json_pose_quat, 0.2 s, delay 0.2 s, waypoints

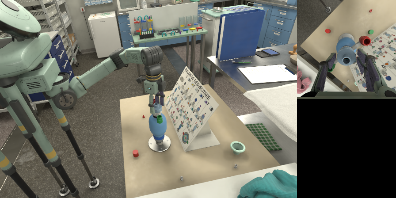R 677 -185 251, 0 0 -100, 64 77 0, 61. Base. Camera 575 -864 767, 8 82 -57, 98 -17 -10
{"arm": {"position": [0.677, -0.185, 0.251], "rotation": [0.001, -0.339, -0.941, -0.002], "gripper": 0.061}, "base": [0.000, 0.000, 0.000]}

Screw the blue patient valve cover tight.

{"arm": {"position": [0.676, -0.185, 0.252], "rotation": [0.001, 0.102, -0.995, -0.002]}}
